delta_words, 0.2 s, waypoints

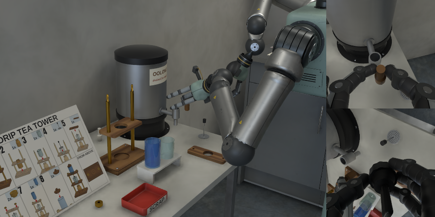R 251 620 1724, -50 86 3, 85 50 -17, 36, tips 0 -24 145, 23 20 146, 0 29 147, -23 16 145. L 109 630 1684, -48 57 67, 81 0 58, 8, tips 0 14 144, 23 -86 141, 0 -12 147, -23 -86 141. Base. Camera 1594, 1 37 93, 100 -1 0

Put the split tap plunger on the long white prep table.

R left 1 tipaway 0 close 15t500511497i500495499m500485496r500501500 L right 16 down 88 near 17 cw 2 close 8t500496498i500502501m500507498r500502501 B500500500
